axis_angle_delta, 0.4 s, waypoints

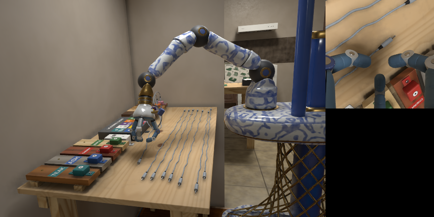R 547 360 66, 1 42 -91, 82 51 25, 30, tips 0 -23 133, 20 12 133, -20 12 133. Base. Camera 244 1155 395, 25 -94 -23, -97 -24 -6

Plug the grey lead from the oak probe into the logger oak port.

position: -0.7 3.1 -3.0; rotation: 0.86 0.34 -0.39 9.7; gripper: 3.0; thumb: 0.0 0.0 0.0; index: -0.1 -0.1 0.0; middle: 0.0 0.0 0.0
base: 0.0 0.0 0.0
